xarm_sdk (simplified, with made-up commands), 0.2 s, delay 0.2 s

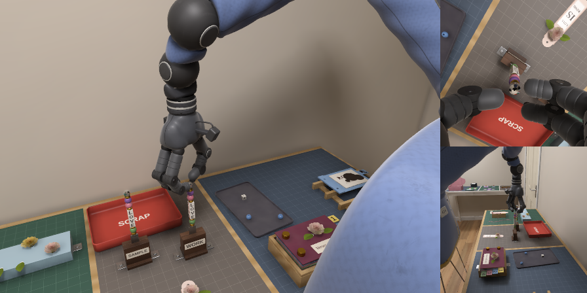R 543 112 204, -1 1 -100, -46 89 1, 20, tips 0 -22 159, 15 21 160, -15 20 160. Camera -28 330 609, 78 -42 -46, -48 -88 -1
arm.set_servo_cartesian([542.7, 111.9, 203.8, 179.6, -0.2, -152.8])
arm.set_gripper_position(113)
arm.move_thumb(0.0, -22.2, 159.1)
arm.move_index(15.2, 20.8, 160.1)
arm.move_middle(-15.2, 20.1, 159.7)

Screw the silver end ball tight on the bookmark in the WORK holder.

arm.set_servo_cartesian([538.7, 116.6, 203.7, 179.5, -0.3, -107.1])
arm.move_thumb(0.0, -22.1, 159.1)
arm.move_index(15.2, 20.9, 160.0)
arm.move_middle(-15.2, 19.5, 159.7)
